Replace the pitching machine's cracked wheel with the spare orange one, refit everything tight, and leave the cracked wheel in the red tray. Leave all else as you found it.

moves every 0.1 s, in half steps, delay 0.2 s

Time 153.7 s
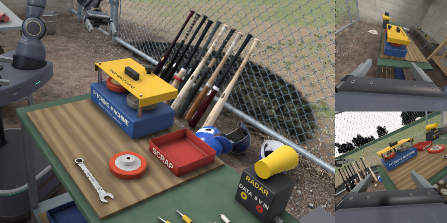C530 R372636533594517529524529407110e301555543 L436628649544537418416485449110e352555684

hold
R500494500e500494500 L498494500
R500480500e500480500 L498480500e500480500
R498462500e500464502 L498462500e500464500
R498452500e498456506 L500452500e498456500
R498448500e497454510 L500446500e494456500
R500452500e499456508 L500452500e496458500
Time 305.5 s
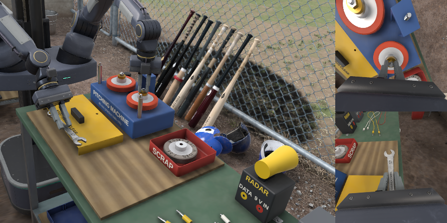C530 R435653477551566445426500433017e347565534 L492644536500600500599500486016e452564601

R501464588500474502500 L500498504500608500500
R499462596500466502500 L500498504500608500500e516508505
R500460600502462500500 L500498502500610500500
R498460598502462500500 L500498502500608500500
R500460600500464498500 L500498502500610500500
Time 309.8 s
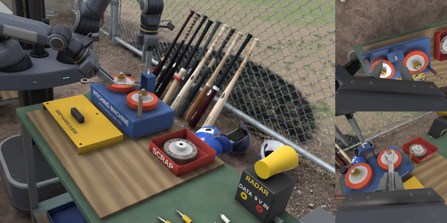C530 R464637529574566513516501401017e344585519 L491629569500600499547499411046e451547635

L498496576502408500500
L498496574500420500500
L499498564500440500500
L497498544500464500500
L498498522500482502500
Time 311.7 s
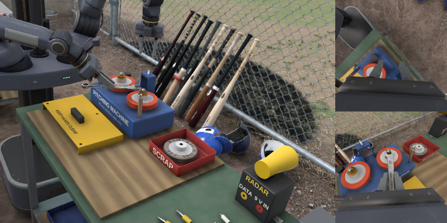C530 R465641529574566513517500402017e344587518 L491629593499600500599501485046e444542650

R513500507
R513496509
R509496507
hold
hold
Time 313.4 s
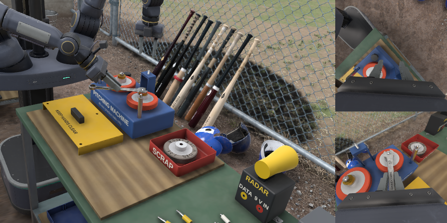C530 R470642534575566501502500400017e353573529 L491629593499600500599500485046e444542650

R502498528502522500500
R502498526502518500500
R502496522502514500500
R501496516502508500500
hold
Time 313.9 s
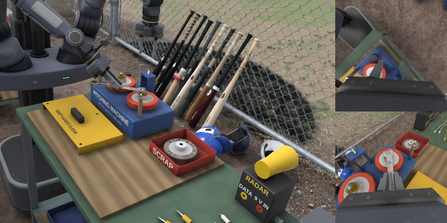C530 R470642538574566486482500402017e364556551 L491629593499600500599501485046e444542650

R501496510
hold
R501496512502500498500
R503500516502504498500
R503498518502510498500
R503496516
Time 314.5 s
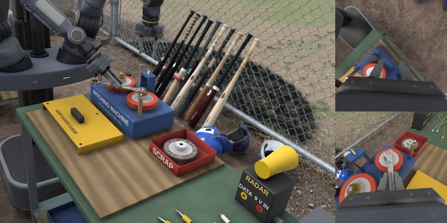C530 R470642538574566485481500402017e366554557 L491629593499600500599501485046e444542650

hold
hold
hold
R501502514502492500500 L482512499
R501498508502486500500 L466528497500500498503
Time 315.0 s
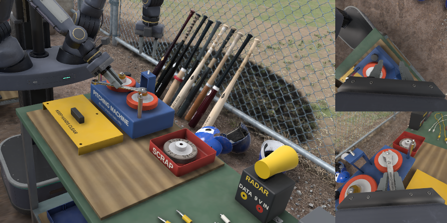C530 R470642538573566482477499403017e369553563 L491629593499600500599501485046e444542650

R500498502504482498500 L447544490
R496496496502484498500 L437552489
R481492493502488498500 L435552491
R463486495 L443546492
R462472497 L455534493
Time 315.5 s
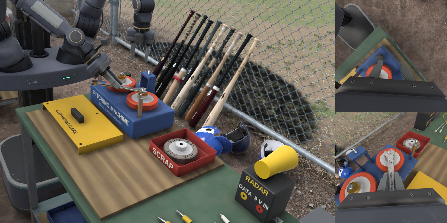C530 R469642538574566491487500401017e359560543 L480639591500600500599500485049e443542649

R474460498 L470522496
R483454493 L484510497
R489456483500502500500
R494470452500508500500
R498482420500514500500
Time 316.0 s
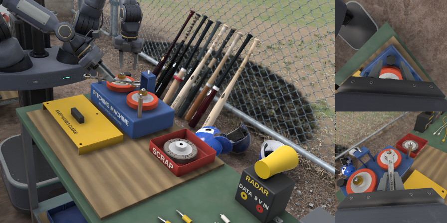C530 R462633535575566492488500401017e348560539 L471646589500600500599500485049e443542647

R500496398500520502500
R499500386500524504500
R499504382500528504500
R497510382500532502500
R497520388500534500500
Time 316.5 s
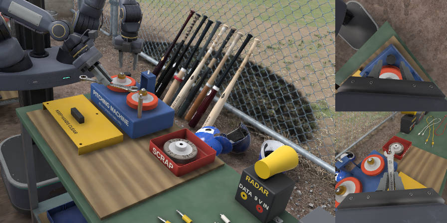C530 R462631511571568480473500404017e348566532 L471646589500600500599500485049e443542647

R497528388500534500500
R498540390498536500500
R498550396498536498500
R499556402496534498500
R497562404496532498500
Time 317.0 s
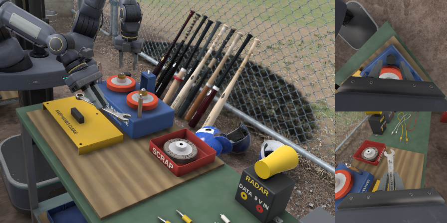C530 R462641478559569458442501419017e358574529 L471646589500600500599500485049e443542648

R499564406496530496500
R497564410496526496500
R498564422496522496500
R497562438498516496500
R499554458498510498500
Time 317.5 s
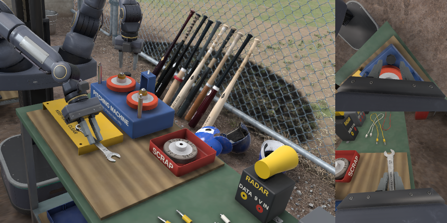C530 R462657456549567444424500435017e371592526 L471646589500600500599500485049e443542648

R498550474
R501546488
R500546494
R500542498
R498534500
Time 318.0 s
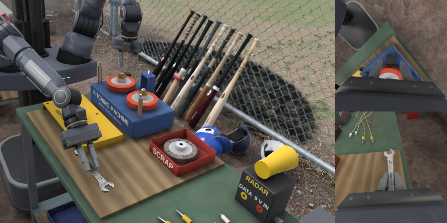C530 R462671447546566440420500439017e375605524 L471646589500600500599500485049e443542648

R496522502
R498506502500502500523
hold
hold
hold
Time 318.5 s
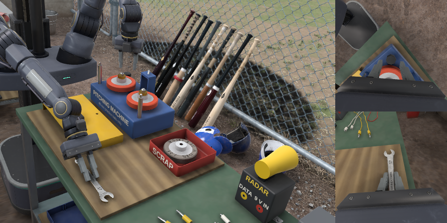C530 R462678447545566440420500440017e377609525 L471646589500600500599500485049e443542648

hold
hold
hold
hold
R498472502 L498522500
R496444502 L498544500
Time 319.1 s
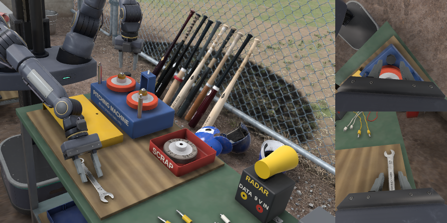C530 R462678447545566440420500440040e377609525 L471646589500600500599500485049e443542648

R493424513e489438509 L498550502
R486426531e483420513 L498540502
R477440560e482400525 L498524502
R464466583 L498510502500500500460
R458482602502500502500 L498502502500500500460
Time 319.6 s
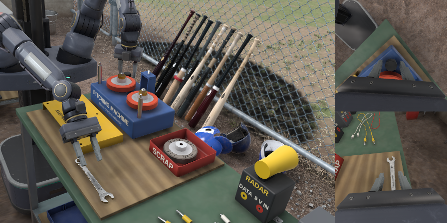C530 R460662453545566440420500440040e373591528 L471656589500600500599500485049e446543641

R456494606502500502508 L498498500500500500460
R454498608
R452500606 L498498500500500500460
R452500606500500500500 L498498502500500500467
R452500608498500498500
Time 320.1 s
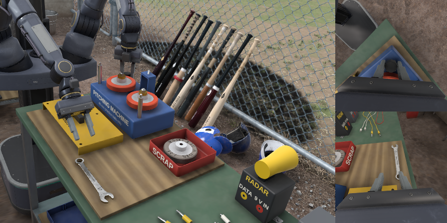C530 R448659480545566440420500440048e374567546 L471656589500600500599500485032e446543640

R456498608494500494500
R458496606492500495500
R460494605492500495500
R460494603494500494500
R463496591494500494500
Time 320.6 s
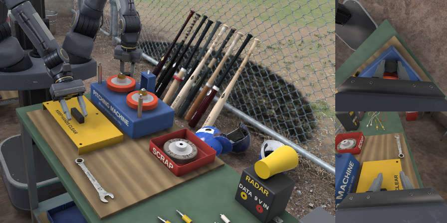C530 R436659508547562437420500440048e364558549 L471656589500600500599500485032e446543640

R466498581494500496500e506490524
R477498560e510492521 Le494500494
R485498539498500498500e507494514
R491498519
hold
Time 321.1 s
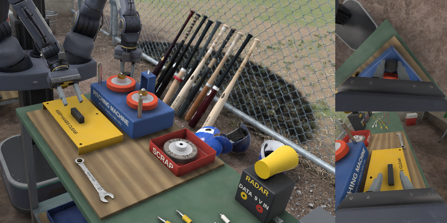C530 R429658526549557434420500440048e365555554 L471656589500600500599500485032e445543640

hold
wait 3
R498498498
hold
hold
hold
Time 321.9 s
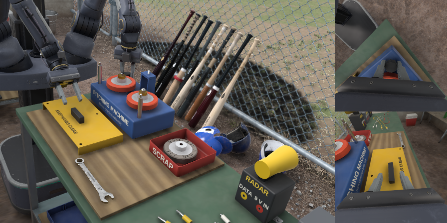C530 R429658526549557434420500440048e365555554 L471656589500600500599500485032e445543640

R509514489 L498472500
R518528477 L500444500
R522538470 L504422498
R520536472 L508414497500498500500
R516530479 L517408491500492500500
R509524485 L531412484500478500500
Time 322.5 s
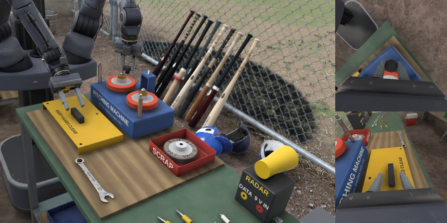C530 R433664522549557434420500440048e371561550 L472645589500600500599500485032e442541648

R503514492 L548420476500446500500
R502506496500498500460 L560426469500414500500
R500500500500498500460 L566440467502400500500
R498498500500500500460 L568448467500396500500
R498498500500500500460 L570452467500394500500
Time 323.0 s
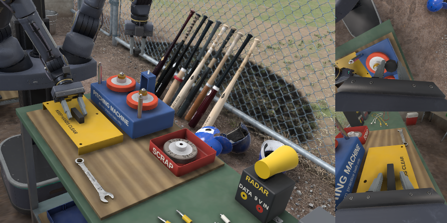C530 R435669519550557435421500439041e373565547 L486622582500600500592500540032e443542644

R498498502 L570452467500396498500
L568454467500408498500
L564454467500420498500
L548464474500444500500
L533476483500468500500
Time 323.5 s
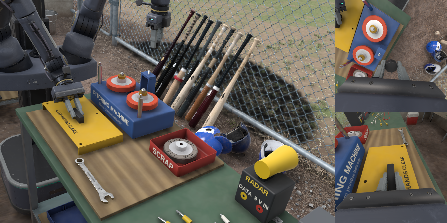C530 R435669519550557435420500439020e373565547 L503610574500600500533500594032e448547627

L517486493498486498500
hold
L496498502500500500500
hold
L498498500
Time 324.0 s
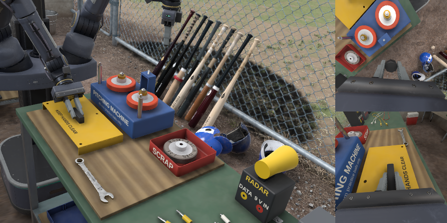C530 R435669519550557435420500439020e373565547 L509606571500600500512500599032e450550623

hold
hold
R498472500 L498498502500456498500
R498444500 L498498502500410498500
R500412500 L496498500500392500500
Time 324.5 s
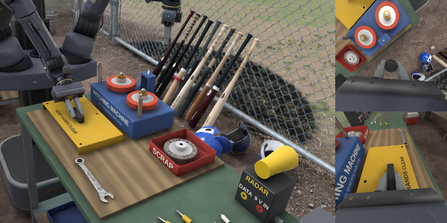C530 R435669519549558435420500439020e372563548 L509606571500600500509500600032e450550622

R498396502e441436547 L496498502500390500500e484502475
R500388502e436438551 L498498502500388500500
R502392504e440452549 L498498500500390498500
R513396509 L498498500500390498500
R525404518 L496498502500392500500
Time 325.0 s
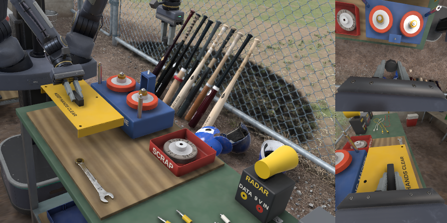C530 R435642519549558435421500439020e356548560 L509606571500600500416500554032e446550617

R549416534 L498498502498390500500
R570434547 L500498502500388500500
R583456558 L498500500500390500500
R591470563500500498500 L498500500500396500500
R591478565 L498498502500436498500
